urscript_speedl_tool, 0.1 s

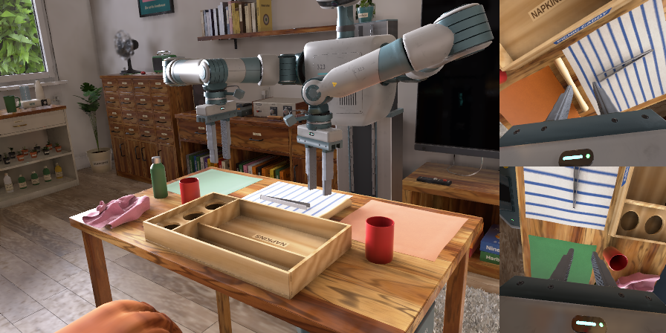R -111 328 1246, -1 100 0, -64 -1 -77, 45. L 165 383 1065, -1 100 0, -52 0 86, 50. Base. Camera 460, -2 28 96, 100 6 0

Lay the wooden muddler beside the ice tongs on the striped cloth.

speedl(in_tool([0.000, 0.000, 0.000, 0.00, 0.00, 0.00]), a=5) # right
rq_move(166) # right
speedl(in_tool([-0.014, -0.070, 0.016, 0.01, 0.00, -0.69]), a=5) # left
rq_move(155) # left
set_base([0.000, 0.000, 0.00])
